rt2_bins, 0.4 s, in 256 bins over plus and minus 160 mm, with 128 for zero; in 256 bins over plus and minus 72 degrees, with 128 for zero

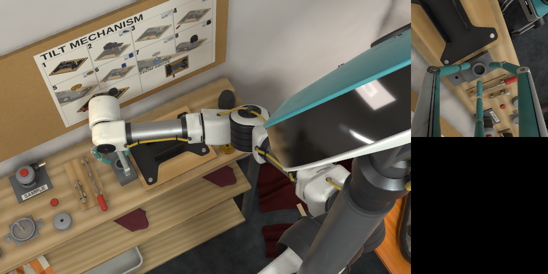R 636 16 71, 0 0 -100, -37 93 0, 54, tips 0 -33 200, 29 17 200, -29 17 200. Base. Camera -82 255 1610, 36 -28 -89, -62 -79 0

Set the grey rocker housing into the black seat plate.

0 128 128 120 128 128 128 176 128 128 128 128 128 128 128 128 128 128 128 128
